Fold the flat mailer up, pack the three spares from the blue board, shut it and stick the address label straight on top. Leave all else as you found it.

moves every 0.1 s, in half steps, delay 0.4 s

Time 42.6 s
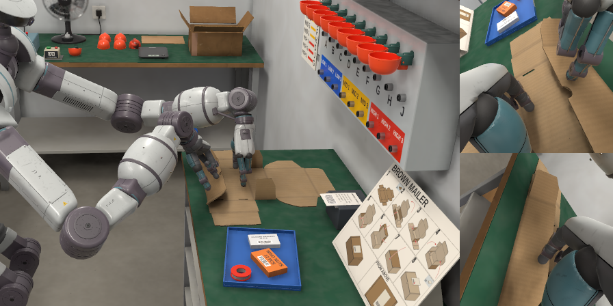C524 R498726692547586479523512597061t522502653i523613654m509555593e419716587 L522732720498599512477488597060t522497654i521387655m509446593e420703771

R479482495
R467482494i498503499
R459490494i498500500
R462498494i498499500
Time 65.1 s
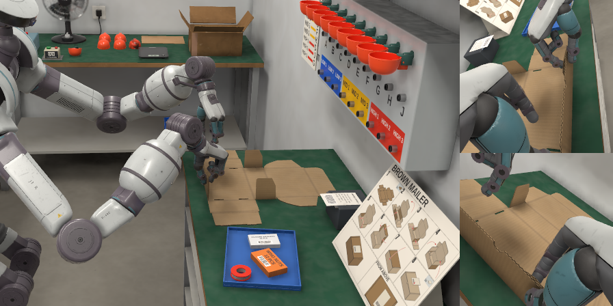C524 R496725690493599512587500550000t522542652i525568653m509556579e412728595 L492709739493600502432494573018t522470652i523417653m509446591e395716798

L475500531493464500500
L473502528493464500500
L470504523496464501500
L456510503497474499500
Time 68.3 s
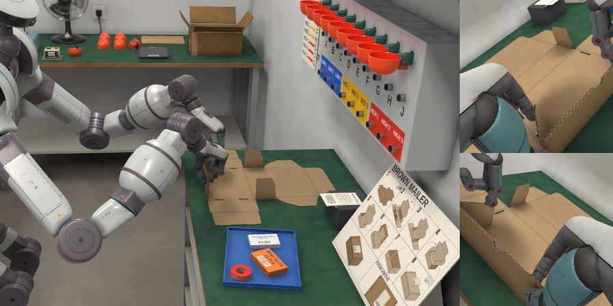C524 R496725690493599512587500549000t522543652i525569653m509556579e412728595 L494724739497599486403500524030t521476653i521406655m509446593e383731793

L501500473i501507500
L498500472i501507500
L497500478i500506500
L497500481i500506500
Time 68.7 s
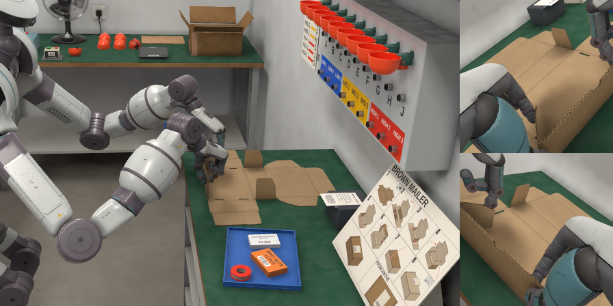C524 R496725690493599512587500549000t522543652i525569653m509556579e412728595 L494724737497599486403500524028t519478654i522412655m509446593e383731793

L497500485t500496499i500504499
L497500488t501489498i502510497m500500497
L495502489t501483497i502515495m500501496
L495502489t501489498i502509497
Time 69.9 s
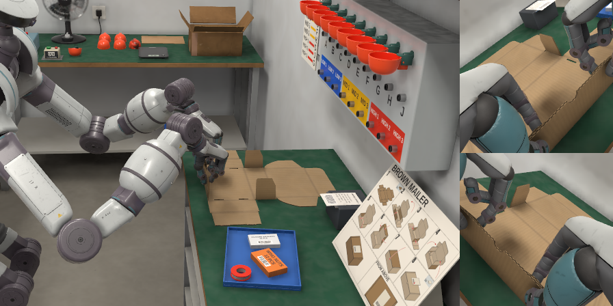C524 R496725690493599512587500549000t522543652i525569653m509556579e413728595 L492725728497599486403500524002t522463651i525433651m509446584e385732788

R490504499 L491500494t503477493m500499498
R482504498 L483500492t503476493i504519493m500498498
R476504497 L477502491t503474492i504521492
R472504497 L474502491i501522491
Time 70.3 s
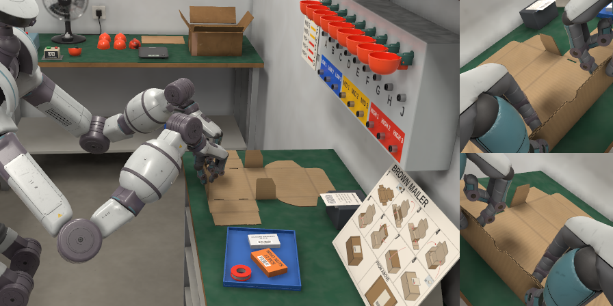C524 R496725690493599512587500549000t522543652i525569653m509556579e412728595 L492724728497599486403500524002t522462651i525434652m509446580e384732789

R471504500 L471502489
R468504500 L469504494
R467504498 L468504495501500502500
R467504498501496502500 L467504494
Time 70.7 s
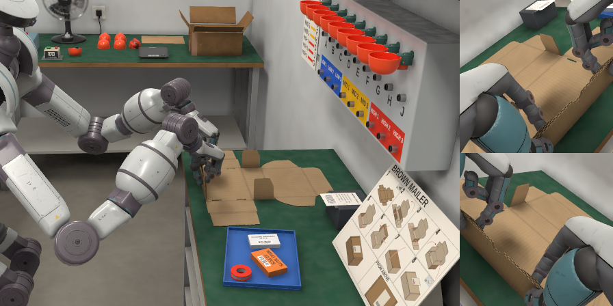C524 R492725689493599512587500549000t522542652i525568653m509556579e411729593 L489724727497599486403501523003t525463653i529436653m509444578e383733789

R466504496 L466504492
R466504496 L467504491
R469504497498498501500 L468504492
R470504498 L469504494t503472490i504519491
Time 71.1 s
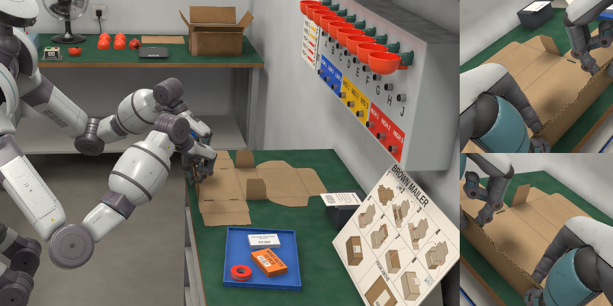C524 R485725688493599512587500550000t522542652i525568653m509556579e407731591 L481724726498599486403501523003t523463653i525436653m509444578e378736790

R470504498 L472504495
R474504498 L474504493
R477504498 L477504494501500502500
R483504500 L484502494
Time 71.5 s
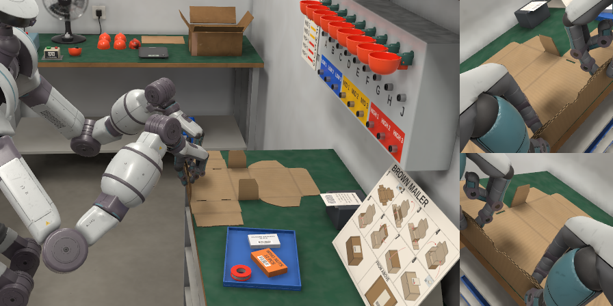C524 R480725687493599512586499550000t522542652i525568653m509556579e404732588 L476724725498599486403501523003t523463653i525436653m509444578e375737791

L492502496
hold
hold
R500504500t501514496i502488496 L501502502t502484496i502511496
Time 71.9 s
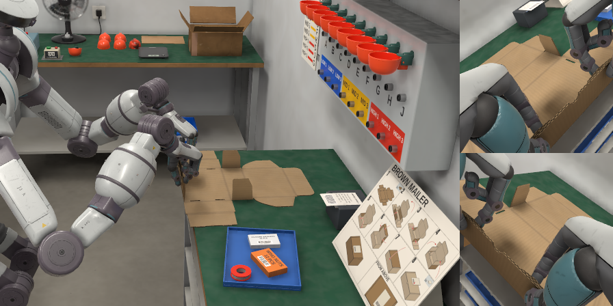C524 R474725686493599512586500550000t522542652i525568653m509556579e401733586 L470724724498599486403501522003t523463653i525436653m509444578e372739792

R502504496t500501500i500499500 L503502505t500499500i500501500
R506504494t500499500i500501500 L506502508t500501500i500499500
R507504493 L507502510
R509502489t499499500 L506502513t498501499i500499499
R508500487t499499500i500500499 L505502514i500499500
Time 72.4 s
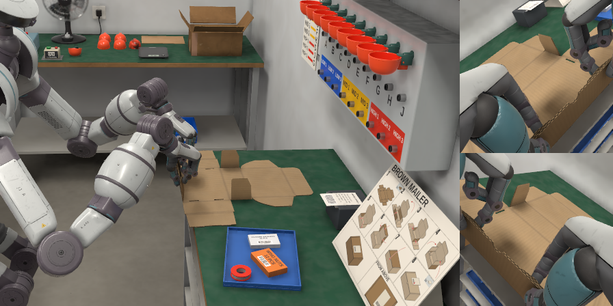C524 R474725686493599512586500550000t522542652i525569653m509556579e401733586 L470724724498599486403501523003t523464653i525436653m509444578e372738792

R508500487t499495500i499504500 L505500514t498504500i499495500
R508500487t498491500i498513501m500499506 L505500514t498507500i498484501m500501506
R509500484t498486500i497519501m500499505 L504500517t498510500i497478500m500501505
R508500483t499487500i497523500m500499509 L502500518t498513500i497474500m500501509
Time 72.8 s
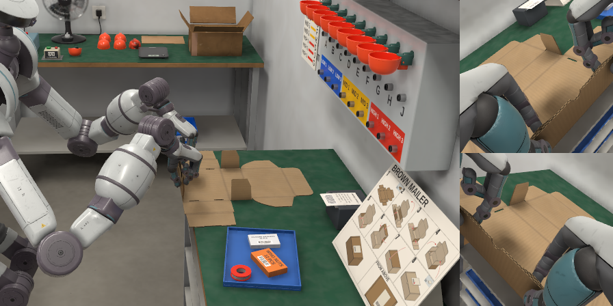C524 R476725684493599512586500551003t523540653i525570653m509556579e401732585 L471725727497599487403500523006t524466653i525434653m509444578e372738793

R508500480t500492500i498512500m500501505 L501500523t499509500i498484500m500499505
R508498476t500497501i499503501m500500507 L501500526t500503501i499496501m500500507
R508500476i500497501m500500505 L499500527t500498501i500503501m500501505
R504500478 L497502521t500496500m500501504
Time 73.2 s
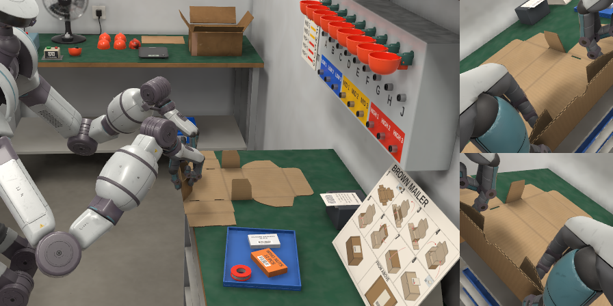C524 R478725681493599512586500551022t521528653i522586654m509555583e401731583 L472725730497599487403500523024t522474653i523415654m509445583e371737795

R503500479 L496502519t500496500
R503500479 L496500519
R502502482 L497500521
R500502483 L498500518
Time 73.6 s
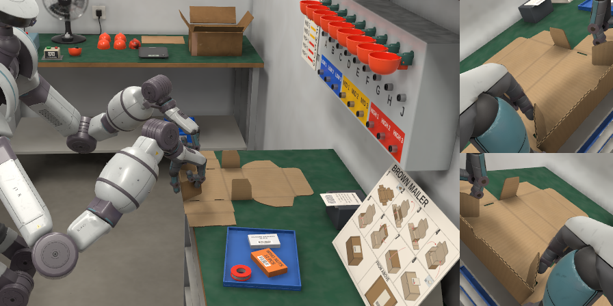C524 R479725677493599512586500551031t521523653i521594655m509555591e400730580 L472724734497599487403500523034t521480653i521406655m509445591e369736797

R500500483 L496500515
R499500484 L493500514
R498500482 L491500516
R496500483 L491500516
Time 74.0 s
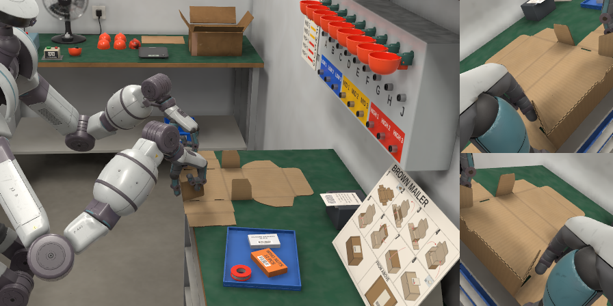C524 R480725673493599512586500551030t521523654i522592655m509555592e398730577 L471724739497599487403500523029t521476653i522407655m509446592e367736800

R498500489
L498500504
R500500500 L500500500
hold
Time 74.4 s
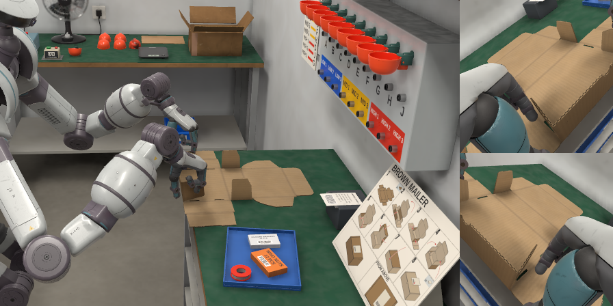C524 R479725669493599512586500551030t521523654i522592655m509555592e396729574 L470724742497599487403500523029t521476653i522407655m509446592e364736803

hold
hold
hold
R497498499
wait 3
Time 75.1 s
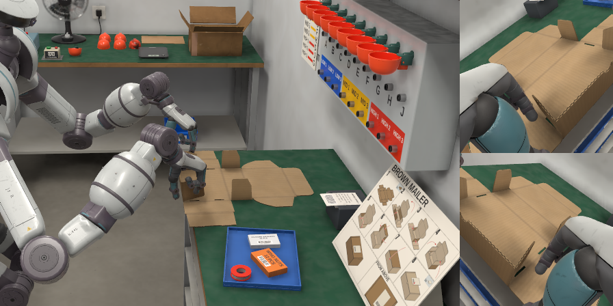C524 R479725668493599512586500551030t521523654i522592655m509555592e396729573 L469724743497599487403500523029t521476653i522407655m509446592e364735803

R500458500500498500500t500499500i500501500 L500458500t500497500i500503500
R501418504 L503420501500502500500t500496500i500505500e549474498
R507420522496490498500 L516422499502510496500t500495500
R510454544491478497500 L529458497504520495500t500495500i500505500
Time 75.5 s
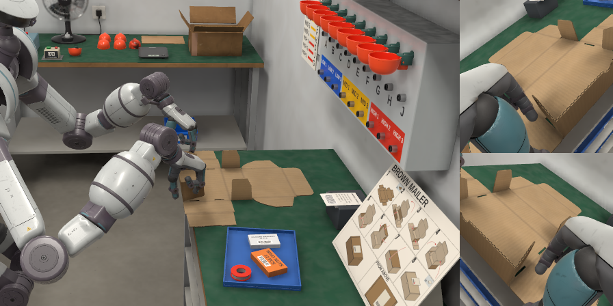C524 R479725668493599512586500551030t521523654i522592655m509555592e396729573 L469724743497599487403500523029t521476653i522407655m509446592e364735803

R515480558485470496500 L541484496506528494500t501494499i501506499
R516492564484468494500 L548494496507532493500t500499500i500501500
R516500566487466495500 L549500494509534492500t500498500i500503500
R515502565487466495500 L549498494508534490500t500493499i501507499m500500497
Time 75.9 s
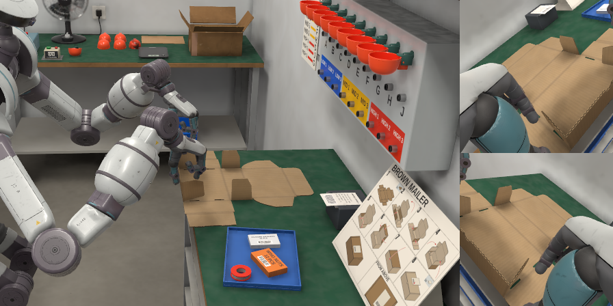C524 R479712671493599510583500555031t521523654i522593655m509555592e404724575 L471712743498599488404502528022t521472653i522412655m509446592e371731803

R516508559486466493500 L547500495508534490500t500501500i500500501m500500501
R515514555487466492500 L548500496507534488500t500502500i500497500
R515520548487466492500 L547500495507534488500
R516526542488466493500 L548500492508534490500
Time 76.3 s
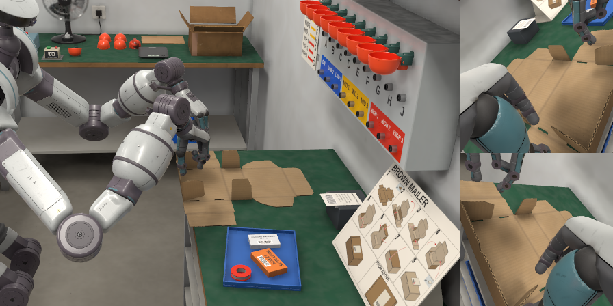C524 R483711684496600497568505573031t521523654i522593655m509555592e416719585 L481711742501600494413504550017t521468653i523416655m509446592e380726803

R517532532488468493500 L549498494508534490500
R517536522489470495500 L549500494508534490500
R513532513491476494500 L547500495508532490500
R512526507494482494500 L545500496508532490500
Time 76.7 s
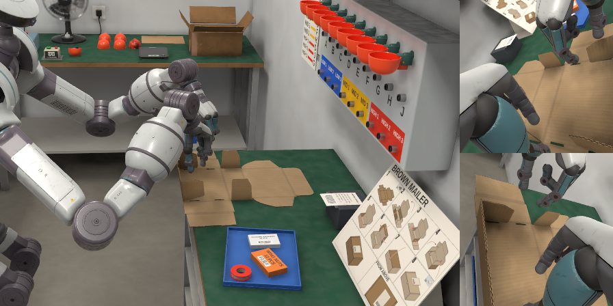C524 R487715695505599485545511589031t521523654i522593655m509555592e425714595 L493710741508600500431506572018t521469653i523415654m509446593e389719802

R506516501498490497500 L547498495508534490500
L547498495508534490500
L544500494508532490500
L541500496508528490500
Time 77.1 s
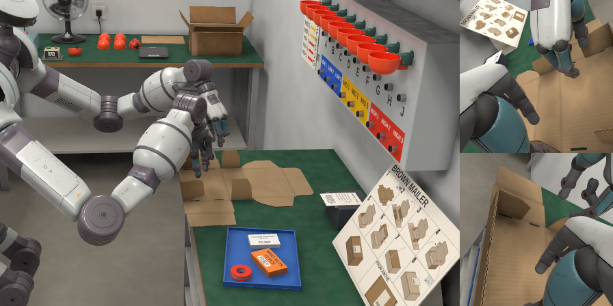C524 R490722698512597480529516594031t521523654i522593655m509555592e427713598 L503710740515599503451505587018t521469653i523415654m509446593e397714800

L534500496507524493500
L525500498504518495500
L513498498502510496500
hold
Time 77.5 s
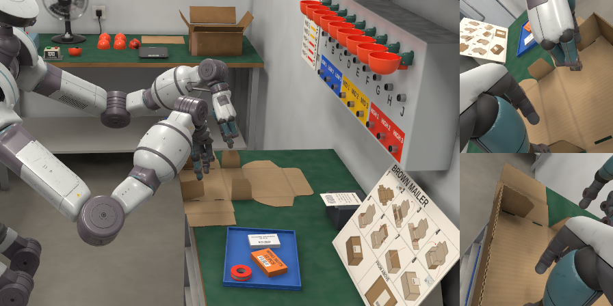C524 R490722698512597480528516595031t521523654i522593655m509555592e427713598 L513710739523597504473502596018t521469653i523415654m509446593e404707796

hold
hold
R504526502 L502532503
R507550503 L505560504
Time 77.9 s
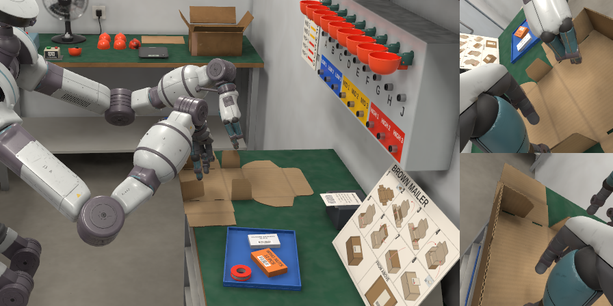C524 R490722698512597480528516595031t521523654i522593655m509555592e427713598 L517710739526597505482500598018t521469653i523415654m509446593e407705794

R507556503 L507566503
R506540501 L506548501
R503530501 L503534501500500500500
R502522499 L501528502
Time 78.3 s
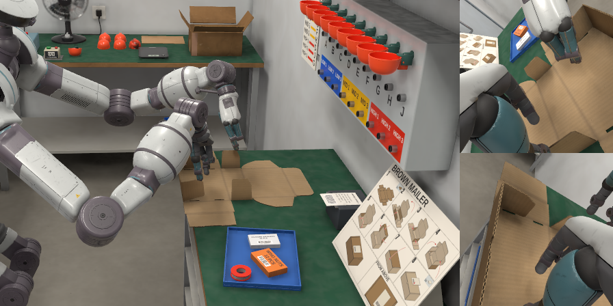C524 R491726698512597480528516595031t521522654i522593655m509555592e426713598 L517714739526596505482500598018t521469653i523415654m509446593e407706794

R502514499 L501516502
hold
hold
hold
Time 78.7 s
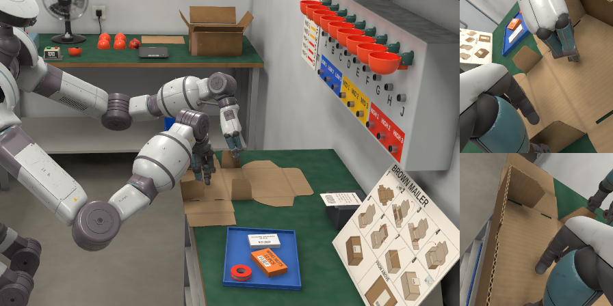C524 R492733699513597481528515595031t521522654i522592654m509555592e424717597 L518724740526597505482500598018t521469653i523415654m509446593e404710793

Ri500503501
hold
hold
Ri499504500 L503502501
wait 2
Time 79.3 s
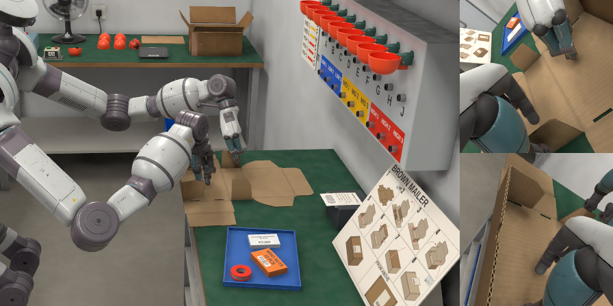C524 R492733699513597482528514595030t521522654i522592655m509555592e423717597 L518725740526597505482500598018t521469653i523415654m509446593e404711793

hold
R501516497i499504501 Lt500498500
R502520499i499505501 Lt500495500i500503500
hold
R501520497 Lt500496500i500503500
Ri499506501 Lt500497500i500503500
Ri499507501 Lt500497500i500503500
Lt500497500i500503500
Lt500496500i501503500
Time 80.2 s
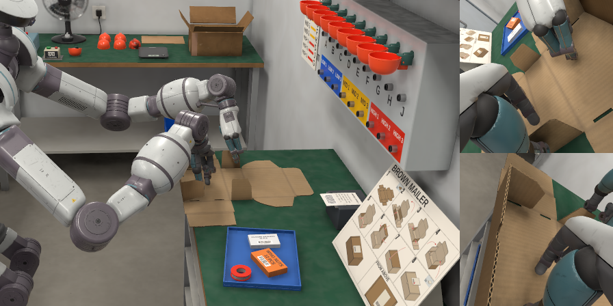C524 R492734699513597482528514595030t521522654i522591654m509555592e423718597 L518725740526597505482500598013t522465653i523417654m509446593e404710793

Ri499507501 Lt500496500i501503500
Lt499496500i500503500
Ri499508501 Lt500496500i500503500
Lt500496500i500503500
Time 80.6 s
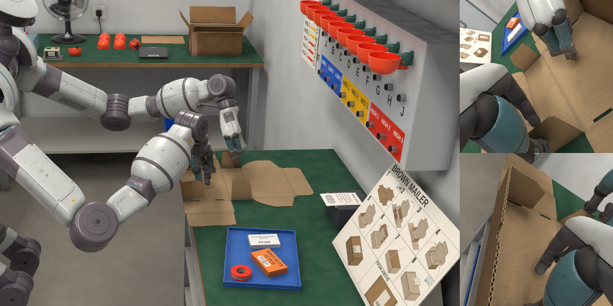C524 R492734699513597482528513595030t521522654i522592654m509555592e423718597 L518725740526597505482500598008t522462653i523420654m509446593e404710793

Lt500496500i500503500
Ri499508501 Lt500496500i500503500
Ri499509501 Lt500496500i501504501
Lt500495500
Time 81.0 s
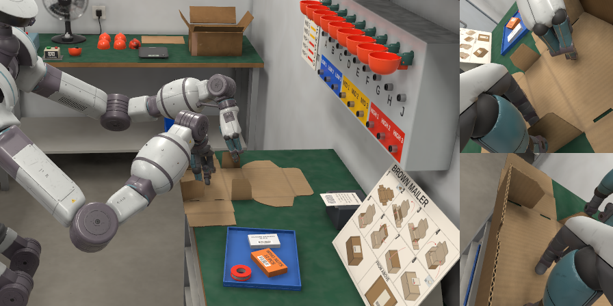C524 R492734699513597482528513595031t521522654i522592655m509555592e423718597 L518725740526597505482500598001t521457653i524424655m509446593e404710793

Ri499509500 Lt500495500i501505500
Li501507500
Ri499509500 L504504499t500495498i501507498m500500499
Ri499509501 L506506501t501484493i502517493m500500496
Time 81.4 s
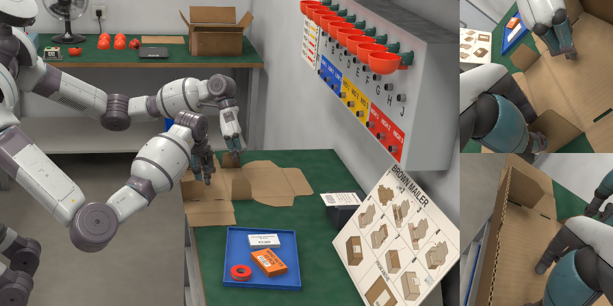C524 R492733699513597482528513595031t521522654i522592655m509555592e423718597 L518725740526597505482500598000t522453653i524427655m509446593e404710793

Lt503473488i504525488
Ri499509501 Lt503471487i505527487m500500496
L503504501m500500496
Ri499510501 Lm500500496
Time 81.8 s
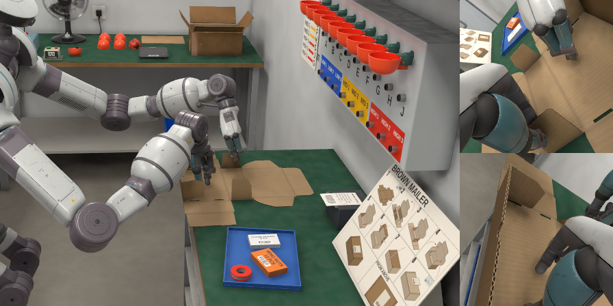C524 R492734699513597482528514595031t521522654i522593654m509555592e423718597 L518725740526597505482500598000t522451654i525432655m509446593e404710793

L500502500m500500496
L494498499499502498500m500500496
L488492496501504497500
L482490495501504494500m500500496
